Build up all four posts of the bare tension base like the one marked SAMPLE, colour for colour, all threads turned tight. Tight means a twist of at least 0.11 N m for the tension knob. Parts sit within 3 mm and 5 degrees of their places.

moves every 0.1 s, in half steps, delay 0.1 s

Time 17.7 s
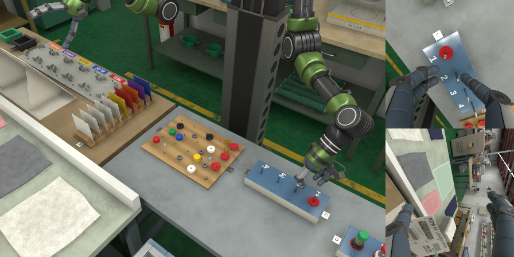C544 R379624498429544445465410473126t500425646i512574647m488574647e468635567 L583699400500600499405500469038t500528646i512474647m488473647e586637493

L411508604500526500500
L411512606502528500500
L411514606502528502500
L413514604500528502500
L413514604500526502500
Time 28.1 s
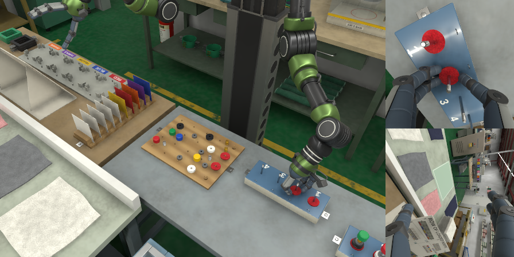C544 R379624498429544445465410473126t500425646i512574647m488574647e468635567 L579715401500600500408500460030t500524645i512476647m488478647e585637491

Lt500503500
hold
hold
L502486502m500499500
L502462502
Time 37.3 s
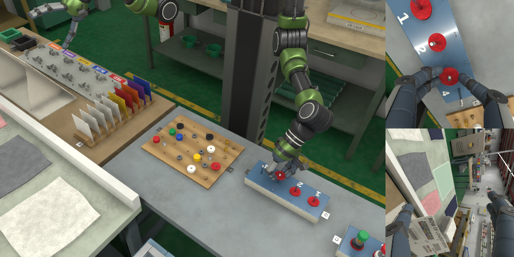C544 R379624498429544445465410473126t500425646i512574647m488574647e468635567 L567707410500600500408500460026t500523645i512480646m488478647e582640503

hold
L500504502
hold
hold
hold
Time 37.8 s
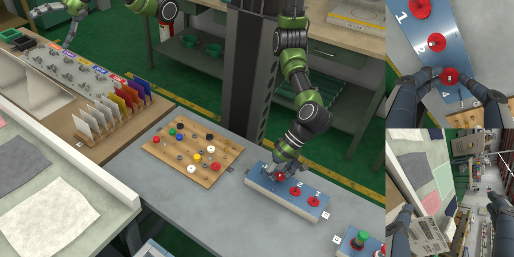C544 R379624498429544445465410473126t500425646i512574647m488574647e468635567 L567708410500600500408500460026t500523645i512480646m488478647e582640503

L500518502
L500536502
L500540502
L500532502
hold
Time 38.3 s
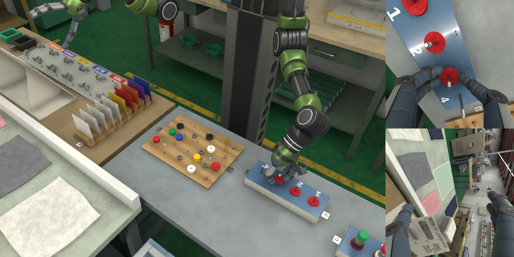C544 R379624498429544445465410473126t500425646i512574647m488574647e468635567 L567714410500600500408500460026t500523645i512480646m488478647e582640502

hold
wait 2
L502500502
Lt500494498i500504499m500506498
Lt500498500i500501500m500502500
Lt500501500i500499500m500499500
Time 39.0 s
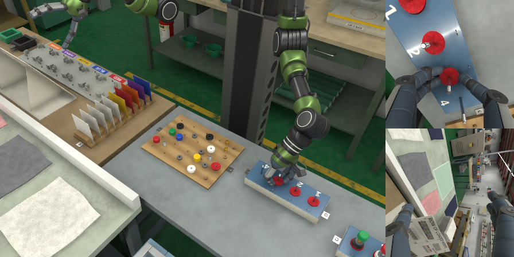C544 R379624498429544445465410473126t500425646i512574647m488574647e468635567 L567715410501600500408500460027t500523645i512480646m488479647e582639501

Lt500502500i500498500m500497500
Lt500503500i500497500m500496500
Lt500503500i500496500m500496500
Lt500503500m500496500
Lt500503500
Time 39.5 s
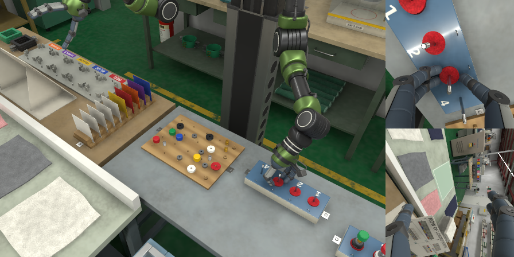C544 R379624498429544445465410473126t500425646i512574647m488574647e468635567 L567715410500600500408500460034t500527645i512477647m488475647e582640501

L500496502m500497501
L500474502t500502500
L498446502t500500499
L487414508t500499500i500498500m500499500
L470396516m500500499
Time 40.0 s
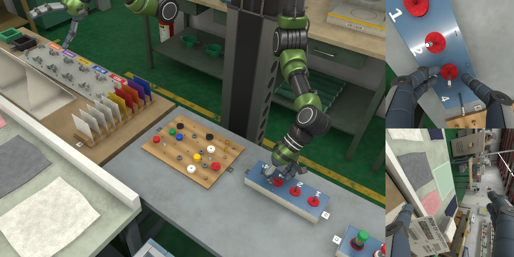C544 R379624498429544445465410473126t500425646i512574647m488574647e468635567 L567708410501600500408500460038t500529645i512475647m488472647e582640503

L437416530500498502500i500498500m500501499
L405452545
L382494554
L372518557
L370532557
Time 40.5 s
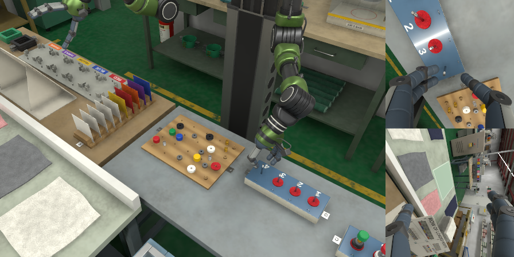C544 R379624498429544445465410473126t500425646i512574647m488574647e468635567 L548699418500600500409500459038t500528645i512473647m488473647e580641510

L372538557
L380538554
L392536551
L407534544
L424530536
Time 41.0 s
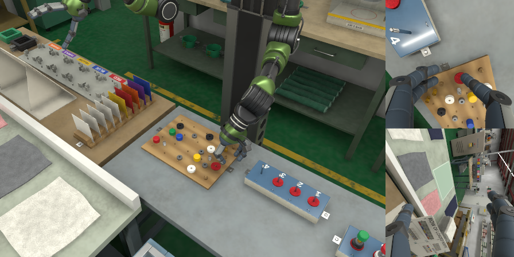C544 R379624498429544445465410473126t500425646i512574647m488574647e468635567 L524707428500600500409500459038t500528645i512473647m488473647e578641513

L447526525
L466522517
L481516509
L491510505
hold
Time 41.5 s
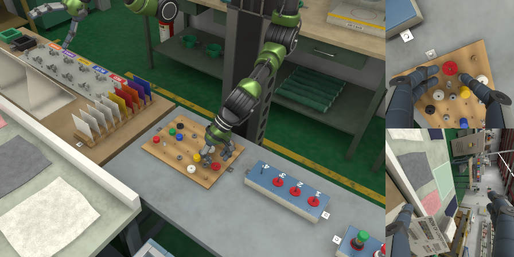C544 R379624498429544445465410473126t500425646i512574647m488574647e468635567 L517711431500600500409500459038t500528645i512473647m488473647e577641512

L500502502
hold
hold
hold
L502522502
L502544502
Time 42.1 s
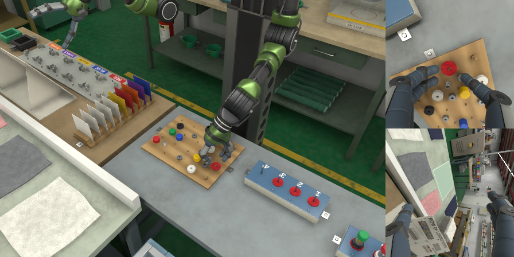C544 R379624498429544445465410473126t500425646i512574647m488574647e468635567 L516712431500600500409500459038t500528645i512473647m488473647e577641512

L502552502
L502544502
L502526500
hold
hold
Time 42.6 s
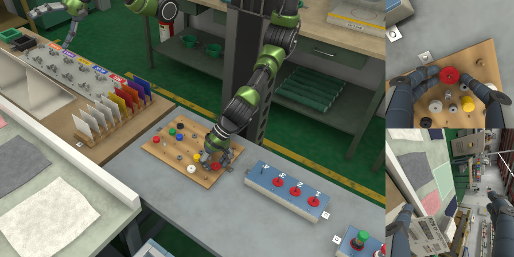C544 R379624498429544445465410473126t500425646i512574647m488574647e468635567 L516720431500600500409500459038t500528645i512473647m488473647e576641510

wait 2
Lt500496500i500505500m500505500
hold
Lt500496500i500505500m500505500
Lt500496500i500505500m500505500
Lt500501500i500505500m500501500
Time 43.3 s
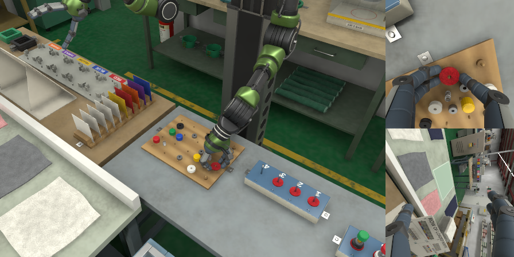C544 R379624498429544445465410473126t500425646i512574647m488574647e468635567 L516720431500600500409500459029t500524645i512478647m488477647e576641510

Lt500501500i500502500
Lt500496499i500502499m500503499
Lt500494499
L500488502t500495499i500501499
L500466502t500497499i500502499
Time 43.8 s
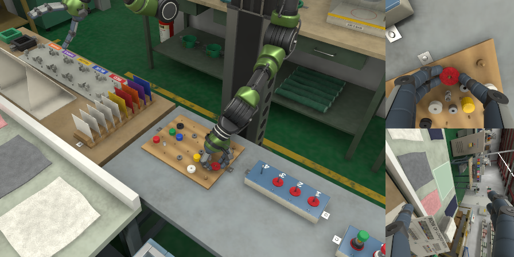C544 R379624498429544445465410473126t500425646i512574647m488574647e468635567 L517720431500600500409500459028t500524645i512479647m488478647e576641510

L512440498t500497499
L529418492i500503499m500504499
L556416485
L582426477t500496499
L601444471
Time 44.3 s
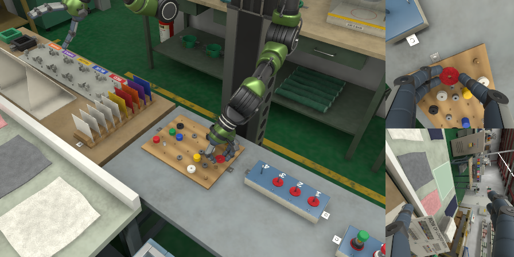C544 R379624498429544445465410473126t500425646i512574647m488574647e468635567 L523706429499600499409499459028t500524645i512479646m488478647e578641514

L613462467t500495499i500503499
L615474467m500505499
L609482468
L597488471
L581492475
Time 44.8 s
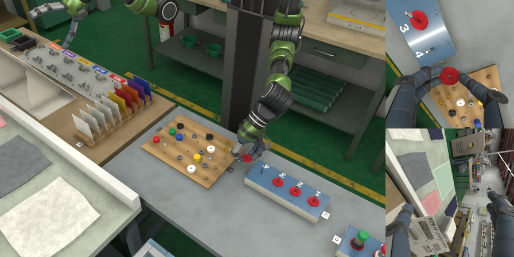C544 R379624498429544445465410473126t500425646i512574647m488574647e468635567 L545701423499600500409499459028t500523645i512480646m488478647e580641514

L564498482
L545504488
L529506494
L516506498
L508504501500500498500
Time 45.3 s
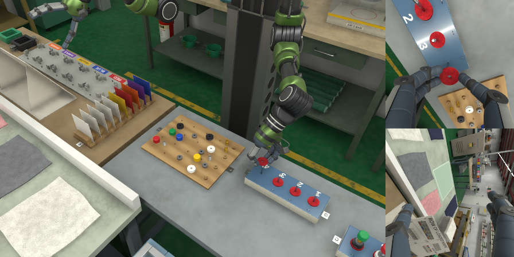C544 R379624498429544445465410473126t500425646i512574647m488574647e468635567 L554701420499600500409499459028t500523645i512480646m488478647e581641513

hold
hold
hold
L502504502t500492498i500505499m500507498
L504510501i500506499
L504516499
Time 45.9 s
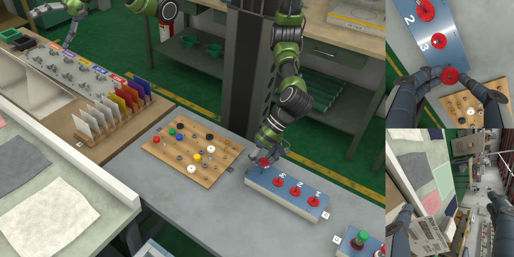C544 R379624498429544445465410473126t500425646i512574647m488574647e468635567 L555702420500600500409500459027t500523645i512480646m488478647e581641513

L502520500m500508498
L502524500
L500526502
L500520502
L500514502
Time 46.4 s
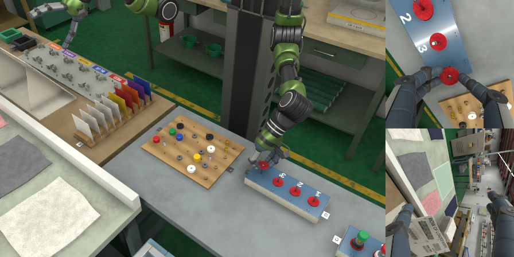C544 R379624498429544445465410473126t500425646i512574647m488574647e468635567 L555707420500600500409500459027t500523645i512480647m488478647e581641512

hold
hold
hold
hold
L502520502
L502540502
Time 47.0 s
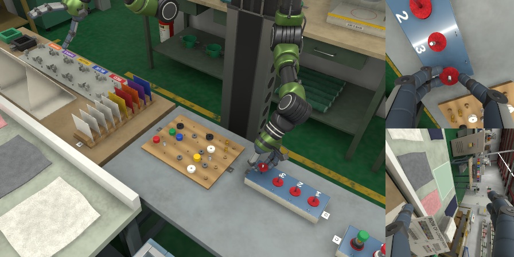C544 R379624498429544445465410473126t500425646i512574647m488574647e468635567 L555708420500600500409500460027t500523645i512480647m488478647e581641512

L502544502
L502532502
hold
L500506502
hold
